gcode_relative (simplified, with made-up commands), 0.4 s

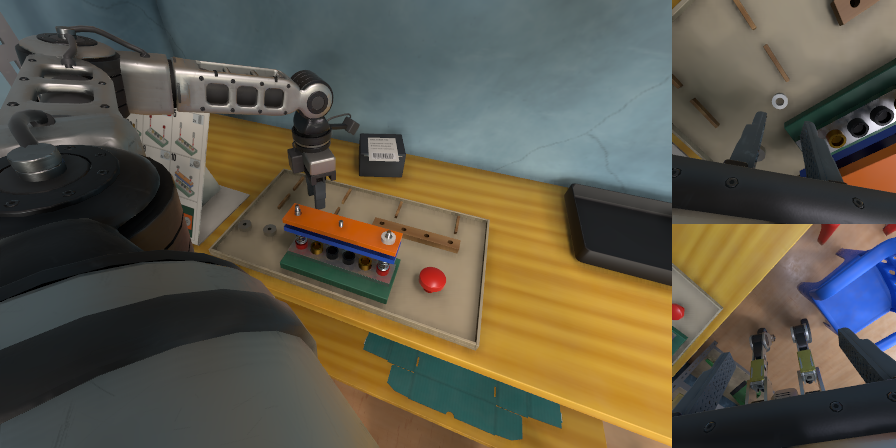R 393 -91 332, 0 0 -100, 0 -100 0, 110. L 353 485 102, 0 0 -100, -27 -96 0, 37. Base. Head 53 45. Camera 89 65 508, 43 57 -70, 80 -60 0

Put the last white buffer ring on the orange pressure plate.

T2 G91 G1 X-0.2 Y4.7 Z-56.0 A0.0 B0.0 C14.1 S37.4
